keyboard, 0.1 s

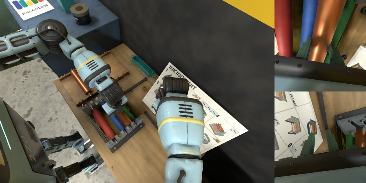R 135 565 191, 0 100 0, -79 0 -61, 29. L -78 660 212, 0 100 -1, 77 0 64, 43. Base. Camera 744, 4 89 45, 100 -4 0

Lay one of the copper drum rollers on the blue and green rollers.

L> d1 f2 z10
